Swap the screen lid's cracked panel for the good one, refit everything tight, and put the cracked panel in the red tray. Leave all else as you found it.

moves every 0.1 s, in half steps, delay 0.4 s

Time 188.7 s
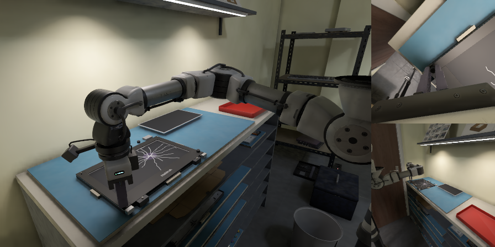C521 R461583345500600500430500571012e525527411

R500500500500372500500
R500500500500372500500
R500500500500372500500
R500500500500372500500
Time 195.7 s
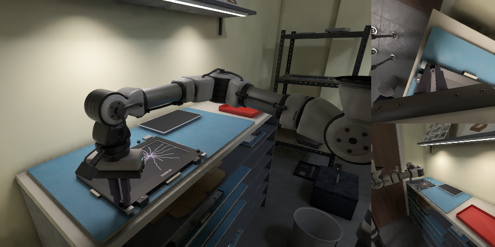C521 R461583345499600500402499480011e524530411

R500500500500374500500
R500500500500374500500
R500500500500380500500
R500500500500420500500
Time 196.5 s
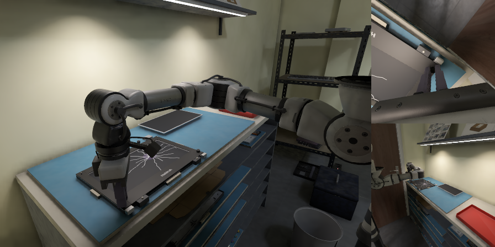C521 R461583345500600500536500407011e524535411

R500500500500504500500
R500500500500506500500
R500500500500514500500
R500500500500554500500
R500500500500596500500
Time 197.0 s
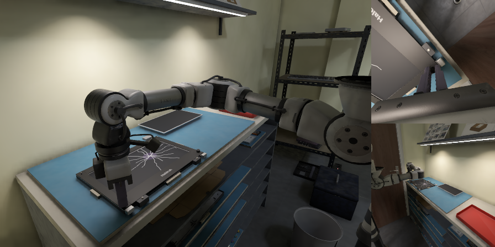C521 R461583345500600500541500409011e524535411

R500500500500622500500e499494498
R500500500500626500500
R500500500500628500500
R500500500500628500500
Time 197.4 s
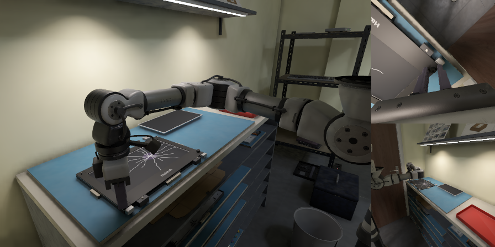C521 R461583345500600500517500401021e524534411

R500500500500628500500
R500500500500626500500
R500500500500628500500e503490501
R500500500500628500500
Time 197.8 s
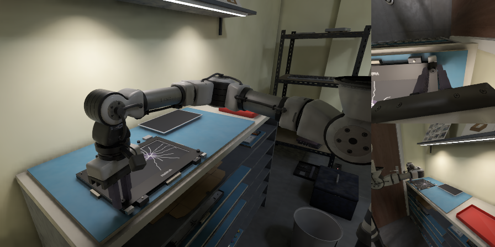C521 R461583345500600500427500432021e524532411

R500500500500628500500
R500500500500626500500
R500500500500628500500
R500500500500628500500
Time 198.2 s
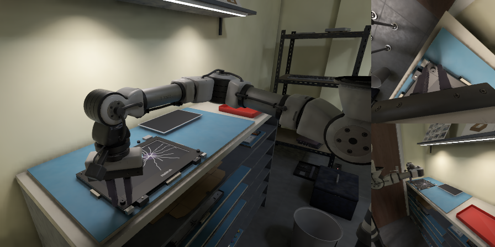C521 R461584345500600500401500514021e524529411

R500500500501628502500e502488499
R500500500501626502500
R500500500500628500500
R500500500500628500500
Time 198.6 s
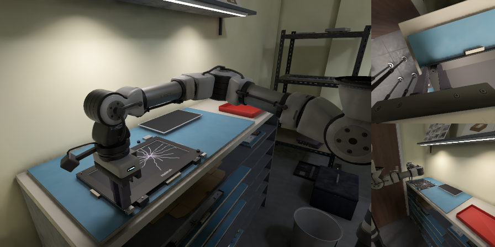C521 R461584345500600500449500586021e525526410

R500500500500628500500
R500500500500626500500
R500500500500628500500
R500500500500628500500
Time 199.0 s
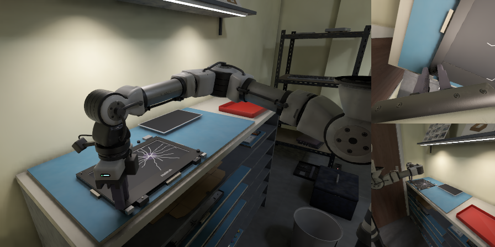C521 R461583345500600500524500597021e525522410

R500500500500628500500
R500500500500618500500
R500500500500578500500
hold
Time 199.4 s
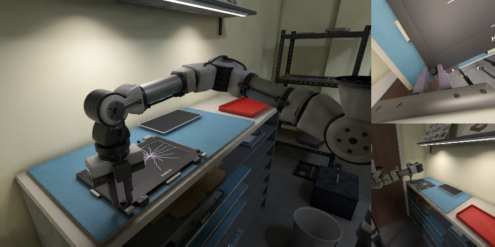C521 R461584345500600500590500543021e526517409

R500500500500506500500
hold
hold
R500500500500496500486
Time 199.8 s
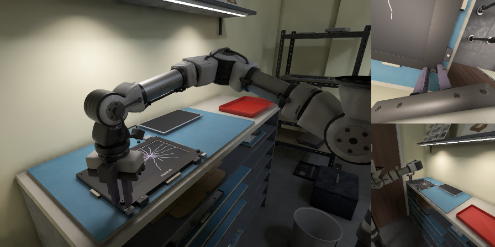C521 R461584345500600500597500477021e526513407

R500500500500494500500
R500500500500494500500
R500500500500488500500
R500500500500448500500
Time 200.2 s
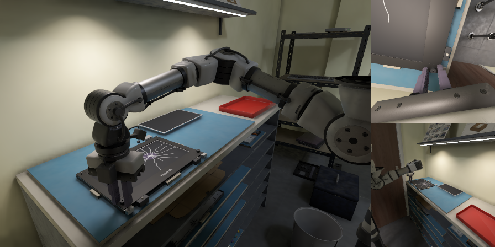C521 R461584345500600500597500478021e526513407

R500500500500404500500e498528510
R500500500500378500500
R500500500500372500495
R500500500500372500500
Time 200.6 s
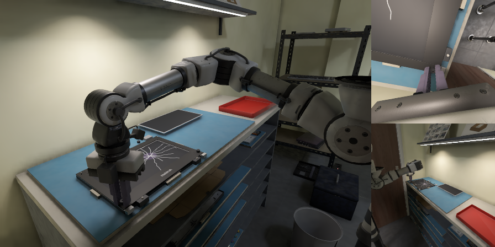C521 R461584345500600500600500492012e526514408

R500500500500372500500
R500500500500372500500
R500500500500372500500
R500500500500374500500
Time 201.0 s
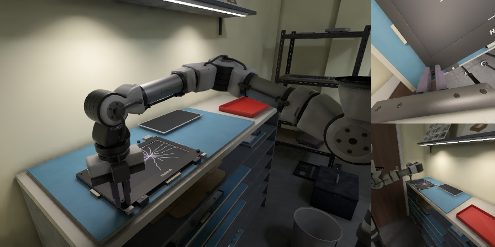C521 R461584345500600500570500571011e525520409

R500500500500374500500
R500500500500372500500
R500500500500372500500
R500500500500372500500
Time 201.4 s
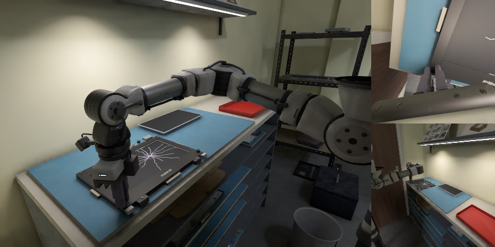C521 R461584345499600500479500598011e525524410

R500500500500372500500
R500500500500372500500e496522500
R499500498500372500500
R500500500500372500500
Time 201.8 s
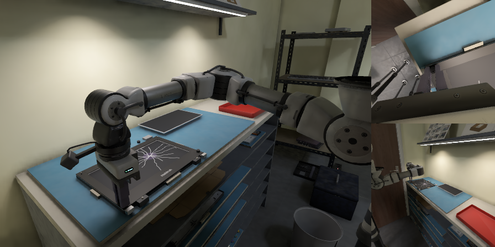C521 R461584345499600500410499544011e525527411

R500500500500372500500
R500500500500374500500
R500500500500374500500
R500500500500372500500
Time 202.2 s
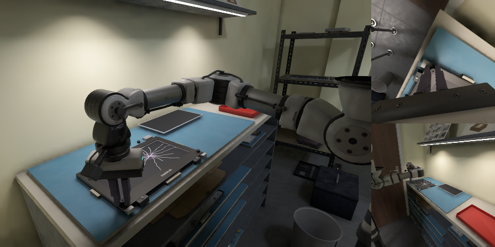C521 R461584345499600500409499458011e524531411

R500500500502372499500
R499500498502372499500
R499498498500380500500
R500496500500422500500
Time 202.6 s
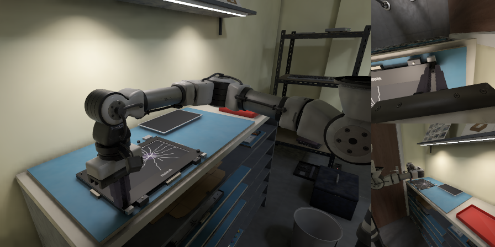C521 R461584346499600500475499403011e524533411

R500494500500468500500
R500494500
R500494500
hold
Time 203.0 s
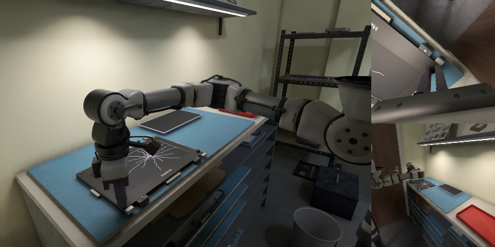C521 R461583345500600500539500408011e524534411

R500498500
hold
hold
R495486516500516500500
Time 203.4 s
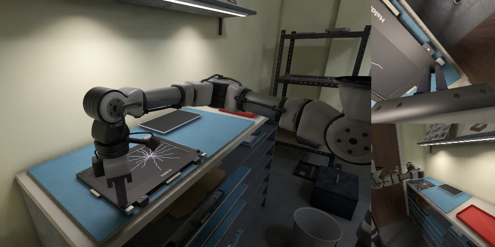C521 R461582345500600500542500409011e524534411

R491476539500538500500e514494513
R480478575500574500500
R471494605500604500500
R466500623500620500500
R466500626500624500500
